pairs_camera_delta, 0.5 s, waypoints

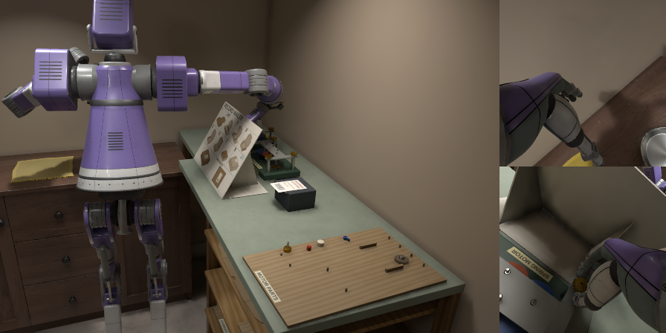R 7 -125 1856, -4 92 40, -88 15 -45, 25, tips 14 28 124, 24 68 125, 6 67 125, -10 41 59. L -724 -311 1865, -4 92 39, 19 39 -90, 96, tips 15 12 123, 21 -106 124, 4 -106 125, -13 -107 122. Base. Camera 725, 4 -92 -39

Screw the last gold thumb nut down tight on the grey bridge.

R: position x=+0 y=+0 z=+0 rotation rx=+0.3 ry=-10.7 rz=-4.8 grip=-6 thumb thumb_x=+0 thumb_y=+2 thumb_z=+0 index index_x=-1 index_y=-4 index_z=-1 middle middle_x=+0 middle_y=-3 middle_z=+0 ring ring_x=+0 ring_y=-1 ring_z=+7 | L: position x=+0 y=+0 z=+0 rotation rx=+0.0 ry=+0.0 rz=+0.0
